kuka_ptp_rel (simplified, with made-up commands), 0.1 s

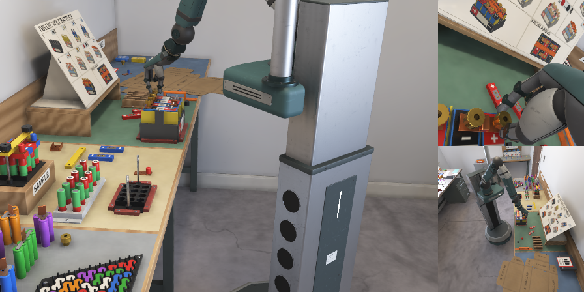R joints -14 37 121 -15 0, 556 142 954, 0 -1 -100, 97 25 0, 2, tips 6 34 125, 25 57 126, 7 45 70. Torso joints 746. Base. Camera -884 1055 1431, 71 -60 -37, -63 -77 4

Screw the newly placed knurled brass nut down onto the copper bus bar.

GRIP(0.0)
SET_thumb({thumb_x 1.9, thumb_y -0.2, thumb_z -1.1})
